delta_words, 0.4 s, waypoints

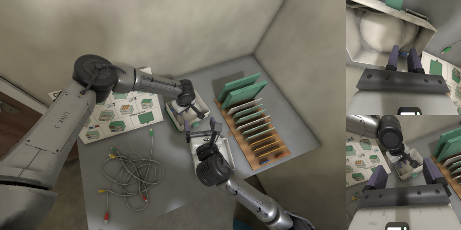R 96 536 203, -11 32 94, 99 1 12, 85. L 47 705 338, 0 100 0, -81 0 -58, 24. Base. Head 17 66. Camera 803, 0 91 41, 100 0 0

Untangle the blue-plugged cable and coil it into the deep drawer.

R right 0 L right 5 down 44 near 3 cw 10 B500500500
